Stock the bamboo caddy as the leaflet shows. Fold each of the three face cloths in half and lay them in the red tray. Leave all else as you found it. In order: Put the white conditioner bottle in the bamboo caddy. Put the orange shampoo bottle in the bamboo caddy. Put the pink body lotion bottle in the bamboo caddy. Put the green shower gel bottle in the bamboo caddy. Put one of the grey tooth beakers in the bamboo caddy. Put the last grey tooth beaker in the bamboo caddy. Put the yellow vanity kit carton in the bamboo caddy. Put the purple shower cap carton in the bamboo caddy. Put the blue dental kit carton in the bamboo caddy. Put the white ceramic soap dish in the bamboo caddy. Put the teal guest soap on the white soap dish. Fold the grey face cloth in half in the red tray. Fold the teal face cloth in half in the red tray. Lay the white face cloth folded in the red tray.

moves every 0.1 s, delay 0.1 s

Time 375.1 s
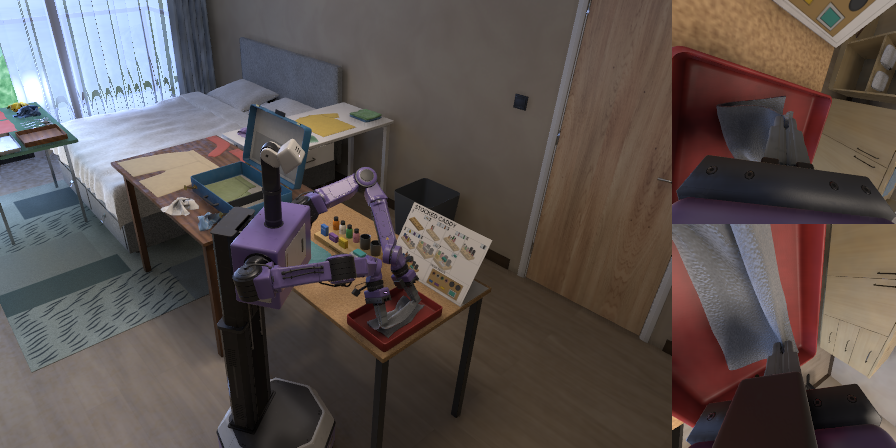C531 R548832628523583449560447440004e506742591 L583832664547586481562452438005e531735737

R498492501506500503500 L500490501502502505500
R497489501508500504500 L500486501503502508500
R496485502511500505500 L499482501505503510500
R496482503513500506500 L500478501506503512500
R496480504514500506500e497494467 L499476501506504513500
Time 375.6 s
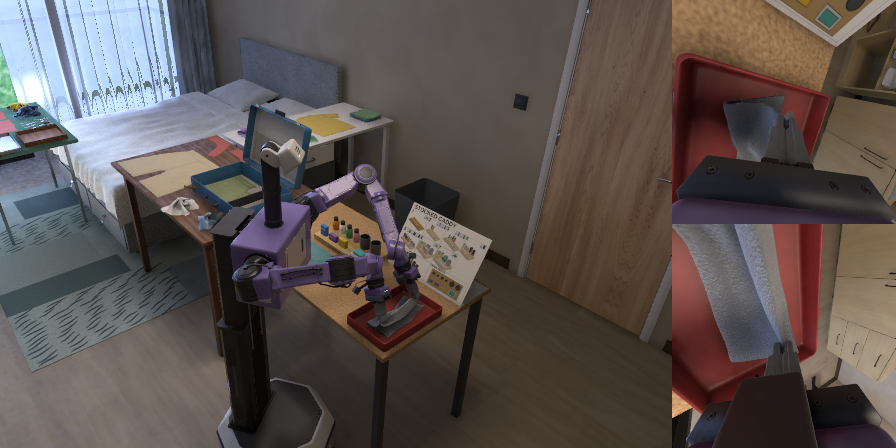C531 R547829629519588456562454436004e506740586 L583828665540590483565459436005e530730736

R496479504515500507500e497496469 L499475500506504514500
R496478503515500507500e496497468 L499475500506505514500
R496476502515501507500 L500473499506505513500
R498475501514501507500 L501473498506504511500
R498474500512500506500 L501472497505503510500
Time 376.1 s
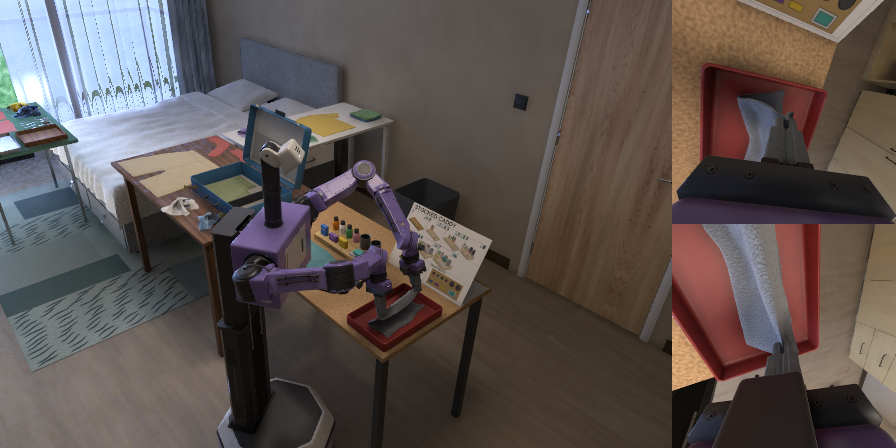C531 R545820630512596475565473429004e504737574 L583818665522597489566477429005e530726733

R500473498510500505500 L503472496504502508500e502495490
R502473497508500504500 L504472495503502506500
R503472496506500503500e494494485 L505473495503501505500
R504473494505500503500 L505473494503501504500
R504473494504501502500 L505473494503501504500
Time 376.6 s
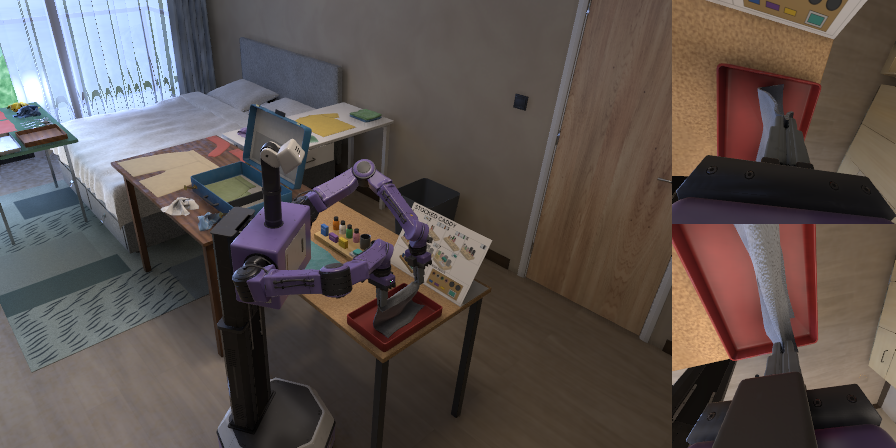C531 R545809630505599489566488426004e502734565 L584807663511599493566488426005e530723729

R504473493504501502500 L505473493503501504500
R504473494504501502500 L505473494
R504473494504501502500e495493492 L505473494502500503500
R505473494504500502500e495494492 L505473494502500504500
R504473494503500502500e495494493 L505473494502501504500
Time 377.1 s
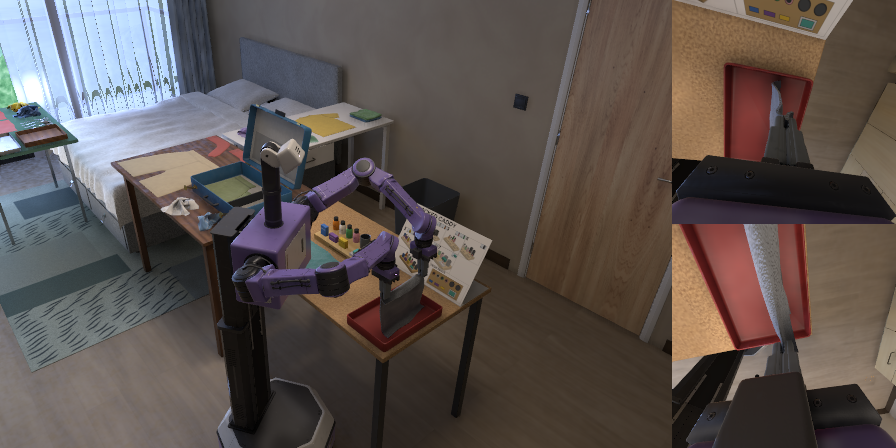C531 R547798627503600494566494425004e499731561 L586796661506600496566493425005e530719725

R504476493503500502500 L505476494502501504500
R503479494503501502500 L505479495502501503500
R503483496 L504483496
R502487497502500501500 L503487498502500501500
R501492498501500501500 L501492499501500501500
